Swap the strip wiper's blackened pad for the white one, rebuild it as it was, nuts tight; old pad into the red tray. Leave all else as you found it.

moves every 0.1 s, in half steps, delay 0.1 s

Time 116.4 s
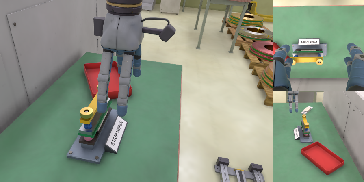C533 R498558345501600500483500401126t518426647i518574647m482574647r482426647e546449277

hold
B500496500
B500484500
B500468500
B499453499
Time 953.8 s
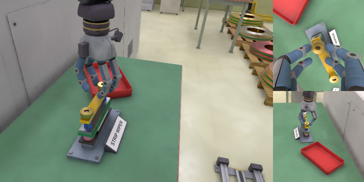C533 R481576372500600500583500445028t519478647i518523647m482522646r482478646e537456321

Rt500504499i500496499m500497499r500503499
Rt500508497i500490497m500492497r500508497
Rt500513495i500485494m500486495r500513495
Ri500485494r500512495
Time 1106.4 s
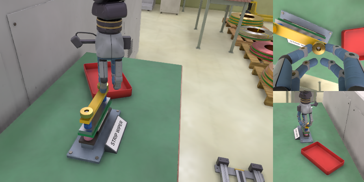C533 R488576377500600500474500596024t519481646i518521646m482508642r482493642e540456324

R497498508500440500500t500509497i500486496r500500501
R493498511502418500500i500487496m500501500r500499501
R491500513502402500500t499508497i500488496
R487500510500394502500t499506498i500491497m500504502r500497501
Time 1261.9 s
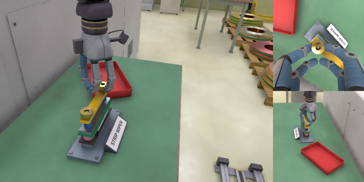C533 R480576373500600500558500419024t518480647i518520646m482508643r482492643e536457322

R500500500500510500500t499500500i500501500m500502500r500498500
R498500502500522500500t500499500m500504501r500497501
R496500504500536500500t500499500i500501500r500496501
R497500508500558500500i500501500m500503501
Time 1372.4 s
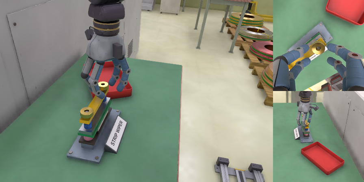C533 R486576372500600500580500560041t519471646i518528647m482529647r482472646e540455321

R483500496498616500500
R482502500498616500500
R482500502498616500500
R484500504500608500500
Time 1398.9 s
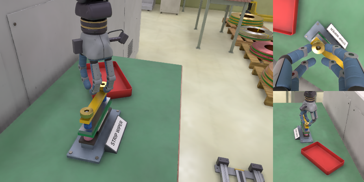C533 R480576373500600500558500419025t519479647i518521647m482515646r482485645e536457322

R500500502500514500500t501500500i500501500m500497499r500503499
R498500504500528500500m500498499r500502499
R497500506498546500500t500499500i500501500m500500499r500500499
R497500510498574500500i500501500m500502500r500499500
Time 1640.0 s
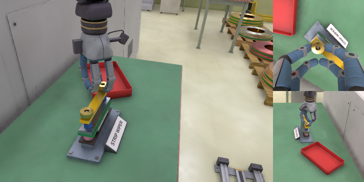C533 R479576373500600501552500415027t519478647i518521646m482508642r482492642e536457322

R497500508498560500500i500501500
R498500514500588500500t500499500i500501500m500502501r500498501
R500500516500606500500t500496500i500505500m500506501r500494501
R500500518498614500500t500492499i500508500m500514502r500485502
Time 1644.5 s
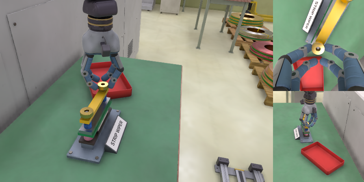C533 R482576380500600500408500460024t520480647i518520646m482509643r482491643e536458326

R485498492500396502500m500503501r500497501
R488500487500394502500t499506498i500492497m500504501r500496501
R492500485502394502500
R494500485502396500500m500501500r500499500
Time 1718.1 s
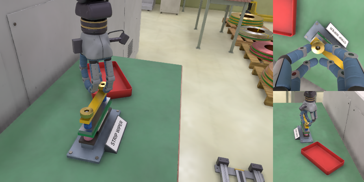C533 R479576374500600500550500413027t519478647i518521647m482508643r482492644e536457322

R497500512500588500500t500499500i500501500m500502500r500498500
R498500516498608500500t500496500i500505500m500506501r500494501
R502500518498614500500t500492499i500508500m500515502r500485502
R504500518498616500500m500516502r500484502
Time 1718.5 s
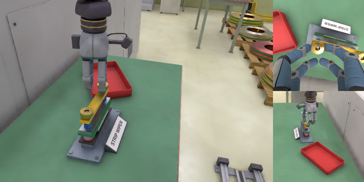C533 R479576376500600500500500400031t519476647i518523647m482510643r482490644e535458324

R508502515500616500500t500497500i500503500m500514502r500487502
R512502515500616500500t500501500r500492501
R514500513498616500500m500504501
R515500508498616500500
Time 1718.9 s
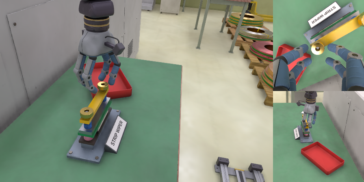C533 R481576379500600500421500439042t519471647i518529647m482526646r482474646e536458326

R517500504498616498500t500501500
R518500502500616498500
R518500498500616500500m500501500
R515500494500616500500
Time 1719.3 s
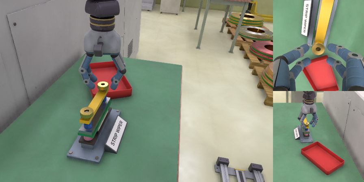C533 R484576380500600500401500516041t519472646i518529647m482527646r482472646e538457325

R515500492498616500500
R513500488498616500500
R511500487500616500500
R506500483500616500500
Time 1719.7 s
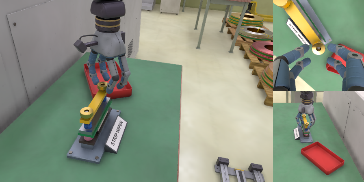C533 R487576378500600500444500583041t519472646i518529647m482528646r482472646e540456324

R504500483498616500500
R500500482498616500500
R498502482498616498500
R494500483500616500500
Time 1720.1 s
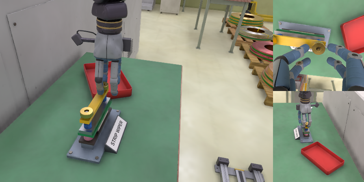C533 R488576375500600500511500599041t519472646i518529647m482528646r482472646e540455322

R490500487500616500500
R486498487498616500500
R485500490498616500500
R485500494498616500500
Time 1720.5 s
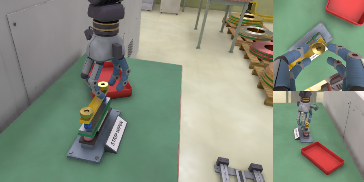C533 R485576372500600500586500552041t519472646i518529647m482528646r482472646e539455321

R484502498500616500500
R482500500500616500500
R482500502498616500500
R486500504498592500500
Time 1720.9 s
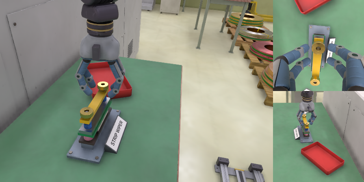C533 R483576371500600501599500483041t519472646i518529647m482528646r482472646e538455321

R493500505500548498500
R498500500500514498500
hold
hold
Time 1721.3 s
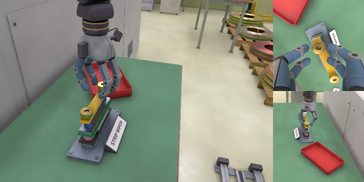C533 R481576372500600500583500444041t519472646i518529647m482528646r482472646e537456322

Rt500503500i500496499m500497500r500503500
Rt500507500i500494499m500493500r500506500
Rt500505500i500495500m500490500r500509500
Rt500505500i500496500m500495500r500504500
Rt500505500i500496500m500495500r500504500
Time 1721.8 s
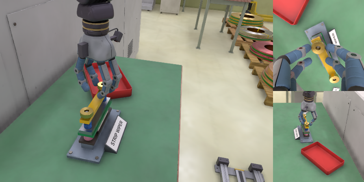C533 R481576372500600500583500445030t519477646i518524646m482521646r482478646e537456322

Ri500495500m500498500r500503500
Rt500501500i500498500r500502500
Rt500505498i500492498m500493498r500507498
Rt500510496i500486495m500487495r500512495
Rt500512495i500484494m500485494r500514494
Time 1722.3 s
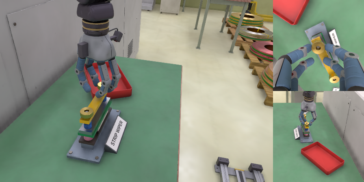C533 R481576372500600500583500445026t519479647i518521647m482516646r482484645e537456322

R502500500500494500500t500513496i500483494m500488496r500512496
R502500500500486500500t500513496r500506498
R504500500500470502500m500496499r500504499
R508500497500450502500t500510497i500487496m500499500r500500501
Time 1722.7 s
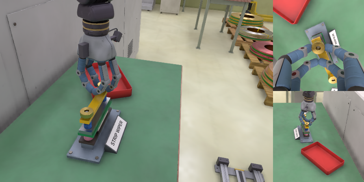C533 R481576372500600500587500450024t519480647i518520646m482506642r482493642e537456321

R512498497500426500500t499507498i500491497m500503501r500497502
R516500498502402500500t499506498i500492498m500504502r500496502
R516500500502388500500t499506498i500493498m500505501r500496501
R518500502502382500500t500504499i500494499m500505502r500495502
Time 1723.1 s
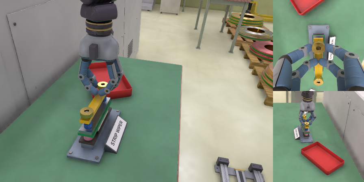C533 R483576371500600500600500494025t519480647i518521646m482508643r482491644e538455321

R517500506500382500500i500495499m500504501r500496501
R516498512500382500500
R510500515500382500500
R508500515502380500500
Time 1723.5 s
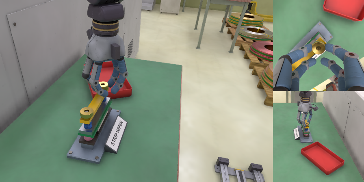C533 R486576373500600500572500569025t519480647i518521647m482513645r482486645e540455321

R506500515502380500500
R502498518500382502500
R498500518500382500500
R498500518502382500500
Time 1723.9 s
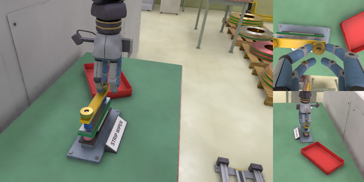C533 R487576376500600500488500599025t519480647i518521647m482513645r482486645e540456323

R492500515502380500500
R489500513500382500500
R485500512500382500500
R485500508502382500500
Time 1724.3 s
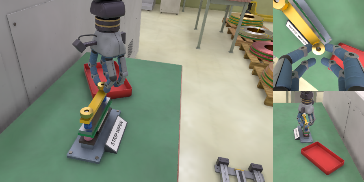C533 R486576379500600500419500558025t519480647i518521647m482513645r482486645e538457325

R483500506502380502500
R482500500500382500500
R482498498500382500500
R483500494502382500500
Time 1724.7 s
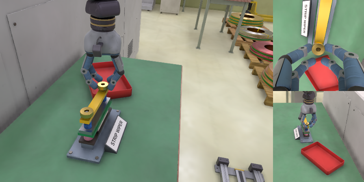C533 R482576380500600500402500480025t519479647i518521647m482513645r482486645e536458326

R485500492502382502500
R484500488500382502500
R490500483500382500500
R492500483502382500500t499505498i501495498
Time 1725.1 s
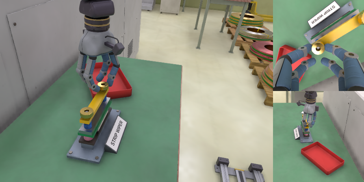C533 R480576378500600500449500414026t519479647i518520647m482513645r482486645e535458325

R496500482502382500500t499506498i501496499
R500500482500382500500i501496499
R502500484500394500500t499507497i501494498m500498499r500502499
R505500487500414500500t499508497i501491497m500496498r500504498
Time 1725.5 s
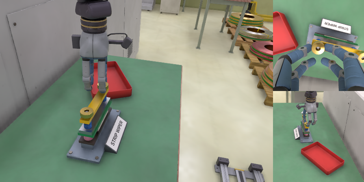C533 R479576375500600500528500404026t519479647i518521647m482513645r482486645e536457323

R503500492500444500500i502492497m500497499r500503499
R502500496500474500500t500507498i502492498
Ri501493498m500500501
Ri501492498
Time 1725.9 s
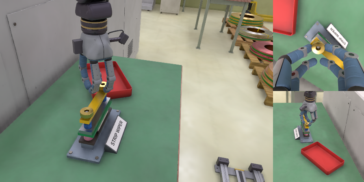C533 R480576373500600500558500418025t518480646i518520646m482510644r482489644e536457322

Rt500508498i501490497m500498500r500502500
R500498500500504500500t500504499i501495499m500499499r500501500
R500498500500508500500t499500500i500501500r500499500
R498500502500520500500t500499500m500502500
R498500504500534500500i500501500r500498500
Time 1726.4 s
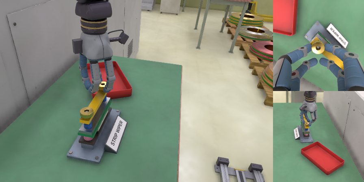C533 R479576373500600500555500416027t519478647i518521647m482509643r482489644e536457322

R497500508500558500500t500499500i500501500m500503501r500498500
R497500512500582500500i500501500r500498500
R498502514498600500500t500496500i500505500m500506501r500494501
R500500516498606500500t500493500i500507500m500513502r500488502
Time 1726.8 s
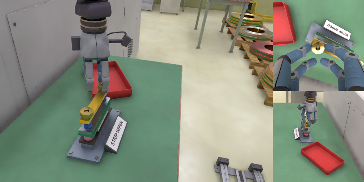C533 R479576375500600500512500401029t519477647i518522647m482512644r482487644e535458324

R504500516498606500500i500505500m500514502r500487502
R506500515500606500500t500498500
R510500513500606500500m500506501r500494501
R512500513500606500500
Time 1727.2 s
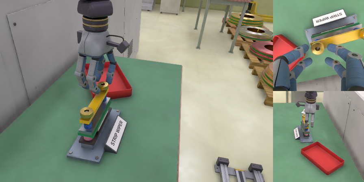C533 R479576378500600500449500414041t519471647i518528647m482524646r482475646e535458325

R513500511498606500500m500502500
R515502506498608500500r500499500
R516500502498608498500t500500499
R516500500500606498500
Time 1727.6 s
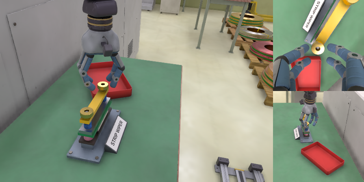C533 R482576380500600500402500481040t519472647i518528647m482527647r482473646e537458326

R516500498500606500500
R516500496500606500500
R515500492498606500500
R511500491498606500500
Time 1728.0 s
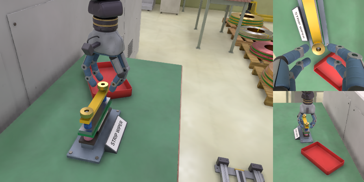C533 R486576380500600500415500552040t519472646i518528647m482528646r482472646e539457325

R509500491500584500500
R504500496500546500500
hold
hold
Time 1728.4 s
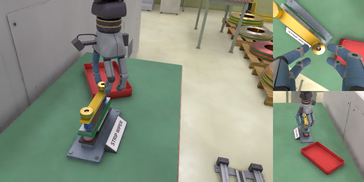C533 R487576378500600500449500586040t519472646i518528647m482528646r482472646e540456324

hold
Rt500503500i500496500m500497500r500503500
Rt500506500i500495500m500495500r500507500
Rt500509500i500495500r500504500
Rt500504500i500495500m500495500r500504500
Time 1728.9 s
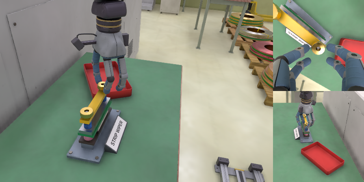C533 R487576378500600500449500586033t519475646i518525647m482525646r482476646e540456324

Rt500504500i500495500m500495500r500504500
Rt500499500i500495500m500495500r500504500
Rt500502499i500496499m500498499r500502499
Rt500507498i500491496m500493497r500507497
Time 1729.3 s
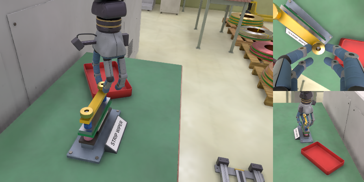C533 R487576378500600500449500586027t519478646i518521647m482519646r482480646e540456324

Rt500512496i500485494m500487495r500513495
Rt500512496i500484494m500487495r500513495
R500500500500494500500t500512496i500483494m500490497r500510497
R498500502500486500500
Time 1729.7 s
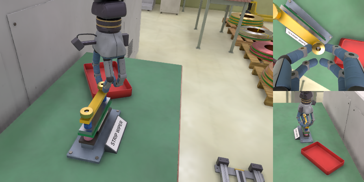C533 R487576378500600500447500585024t519480646i518520646m482507641r482493641e540456324

R496500504500470500500r500502500
R495500505500450500500
R493500507502426500500
R489500507502406500500
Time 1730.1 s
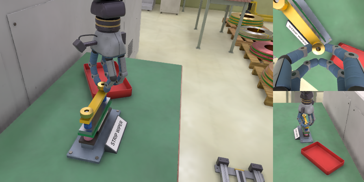C533 R486576379500600500423500564024t519481646i518520646m482506642r482493642e539457325

R487498508502396500500
R485498508500392500500
R485498506500390500500t498510497i500484495m500499500r500501500
R484500502500390502500i501486495m500499500
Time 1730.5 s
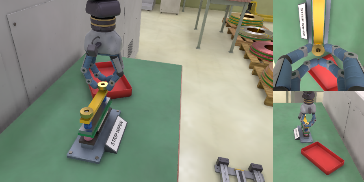C533 R483576380500600500400500505022t520481646i518519646m482506642r482493642e537457325

R484500500502390502500t498510497m500501500r500500501
R484500500502390502500t499509497i501489496m500502500r500499500
R485500494502388500500t499508497i501490497m500503501r500497501
R487498489502388502500t499508497i501491497m500503501
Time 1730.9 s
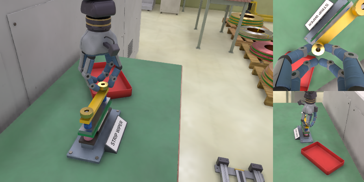C533 R481576379500600500425500434024t519480647i518520646m482508642r482492643e536458326

R490498485502390502500i501490497
R492498485502390502500t499509497i501488496m500499500r500501500
R498500482500390500500t499512496i501485495m500496498r500504498
R500500484500390500500t499513496i501484495m500495498r500505498
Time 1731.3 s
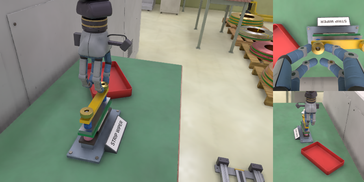C533 R479576376500600500501500400024t519479647i518519646m482509643r482491643e536458324

R500500486500402500500i501485494
R505500487502420500500t500511496i501487495m500500501r500499500
R503500492500446500500i501486495r500499500
R499500494500472500500t499510497i501488497m500501501r500498501
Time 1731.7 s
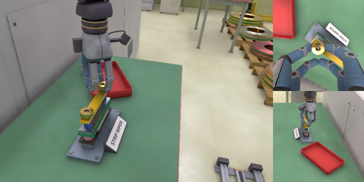C533 R480576373500600500555500416024t519479647i518519646m482507643r482492642e536457322

Ri501489497m500502500
Rt499509497i501489497r500498501
Ri502490497
R500500500500504500500t500504498i501495498r500499500
R500500502500510500500t501500500i500499500m500499500r500501500
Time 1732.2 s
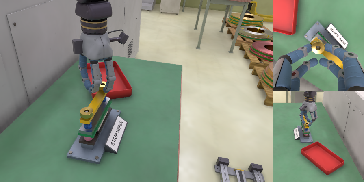C533 R480576373500600500558500418024t519479647i518520647m482509643r482490643e536457322

R498500502500520500500t500499500i500501500m500499500r500501500
R496500504500534500500m500500501r500499500
R497500508500558500500t500499500i500501500m500501500
R498500514498588500500t500499500i500501500m500502500r500498500
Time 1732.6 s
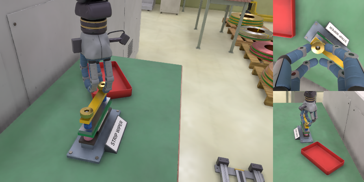C533 R479576374500600500542500409028t519477647i518521647m482509643r482491643e536457323

R500500516498608500500t500496500i500505500m500506501r500494501
R500500518500614500500t500493499i500507499m500515502r500487502
R504500518500616500500t500495500i500506500m500515503r500486503
R508502515498616500500t499498500i500503500m500513503r500488503
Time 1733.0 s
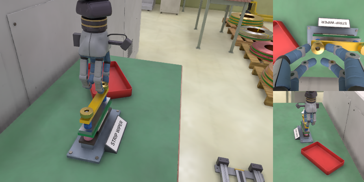C533 R479576377500600500470500405038t519472647i518526646m482517644r482483644e535458325

R512502513498616500500
R513500511500616500500m500504501r500496501
R515500508500616500500
R517500506498616500500
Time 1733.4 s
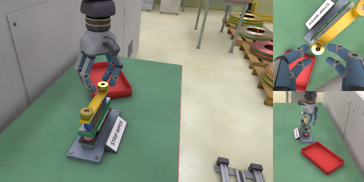C533 R481576380500600501410500457040t518471647i518528647m482527647r482473647e537458325

R518500502498616500500r500499500
R518500498498616498500
R515500494498616498500
R515500492500616500500
